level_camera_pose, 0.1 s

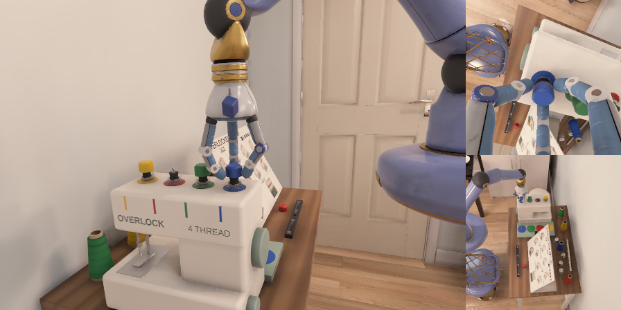R -4 139 487, 0 100 0, -86 0 51, 33, tips 0 -24 146, 21 12 146, -22 12 146. Base. Camera 414, -1 23 97, 100 4 0
R499535372500600500414500551033t500500500i500500500m500500500 B500500500

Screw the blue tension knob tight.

R499534372500600500400500504035t500499500i501501500
